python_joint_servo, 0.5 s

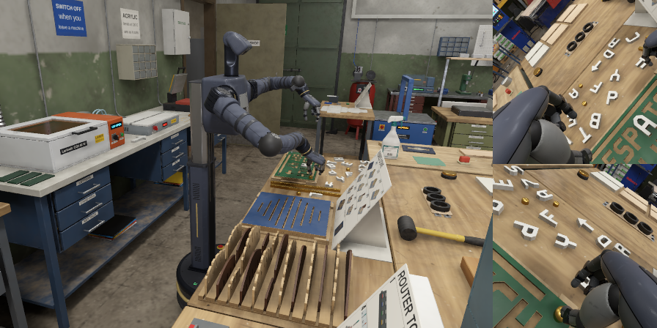R joints 64 28 -92 108 27 -62 82, 496 18 57, -2 20 -98, 97 25 3, 17, tips 15 24 124, 15 70 125, 7 44 74, -10 40 66, -21 39 59. L joints 96 87 -86 134 78 -65 34, 425 292 273, 0 0 -100, -95 30 0, 31, tips 15 -15 125, 15 -79 126, 6 -44 74, -10 -40 66, -22 -39 60. Torso joints 780. Base. Camera 620 -1650 653, -27 91 -32, 96 29 2
right.servo_j([1.112, 0.489, -1.610, 1.881, 0.479, -1.084, 1.435])
right.gripper.move(0.017)
right.move_thumb(0.015, 0.024, 0.124)
right.move_index(0.015, 0.070, 0.125)
right.move_middle(0.007, 0.044, 0.074)
right.move_ring(-0.010, 0.040, 0.066)
right.move_little(-0.021, 0.039, 0.059)
left.servo_j([1.681, 1.511, -1.496, 2.343, 1.359, -1.142, 0.593])
left.gripper.move(0.031)
left.move_thumb(0.015, -0.015, 0.125)
left.move_index(0.015, -0.079, 0.126)
left.move_middle(0.006, -0.044, 0.074)
left.move_ring(-0.010, -0.040, 0.066)
left.move_little(-0.022, -0.039, 0.060)
torso.move(0.780)
base.move(0.000, 0.000, 0.000)

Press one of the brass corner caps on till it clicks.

right.servo_j([1.083, 0.477, -1.616, 1.833, 0.453, -1.048, 1.431])
right.gripper.move(0.018)
right.move_index(0.015, 0.069, 0.125)
right.move_middle(0.007, 0.043, 0.074)
right.move_little(-0.022, 0.039, 0.060)
left.servo_j([1.678, 1.504, -1.499, 2.331, 1.359, -1.139, 0.588])
left.move_little(-0.021, -0.039, 0.060)
